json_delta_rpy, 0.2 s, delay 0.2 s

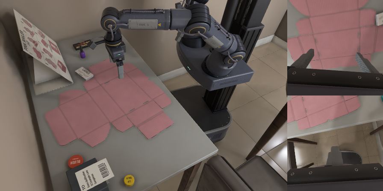R 262 29 185, 46 14 -88, 10 -99 -10, 0. L 618 171 195, 0 0 -100, 10 -99 0, 110. Base. Camera 724 891 800, -21 -64 -74, -95 30 1

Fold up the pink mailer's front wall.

{"right": {"position": {"x": -0.9, "y": 0.0, "z": 0.3}}, "left": {"position": {"x": -0.8, "y": 0.0, "z": 0.6}}, "base": {"forward": 30.0, "left": -27.2, "turn_left": 4.6}}
